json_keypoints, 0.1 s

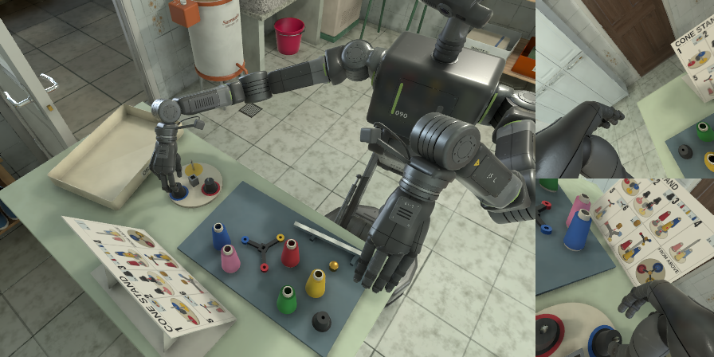R 544 -548 86, -1 3 -100, 91 42 1, 42, tips 15 18 124, 24 74 126, 7 74 126, -10 42 58, -22 41 52. L 603 70 380, 0 0 -100, -100 0 0, 96, tips 15 12 123, 21 -106 124, 4 -106 125, -13 -107 122, -28 -104 102. Camera 938 78 941, -51 -36 -78, -56 83 -1
{"right": {"points": [545.5, -551.3, 206.2, 516.6, -560.6, 86.1, 572.3, -534.6, 86.4], "thumb": [15.2, 17.6, 124.4], "index": [23.7, 74.5, 125.8], "middle": [6.6, 73.8, 125.5], "ring": [-9.8, 41.7, 57.8], "little": [-22.1, 41.3, 52.1]}, "left": {"points": [603.1, 70.0, 500.3, 544.7, 70.3, 380.5, 660.7, 70.5, 380.1], "thumb": [15.1, 12.0, 123.1], "index": [21.1, -105.7, 124.2], "middle": [4.0, -106.2, 125.3], "ring": [-12.5, -106.9, 121.5], "little": [-28.1, -104.4, 102.2]}}

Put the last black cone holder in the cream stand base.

{"right": {"points": [553.2, -502.9, 238.7, 521.7, -513.2, 118.6, 582.2, -484.9, 118.9], "thumb": [15.3, 15.2, 124.4], "index": [23.7, 77.9, 125.7], "middle": [6.6, 77.2, 125.5], "ring": [-9.8, 40.8, 62.7], "little": [-21.6, 39.8, 56.5]}, "left": {"points": [603.2, 70.9, 500.1, 544.7, 71.0, 380.4, 660.7, 71.2, 379.9]}}
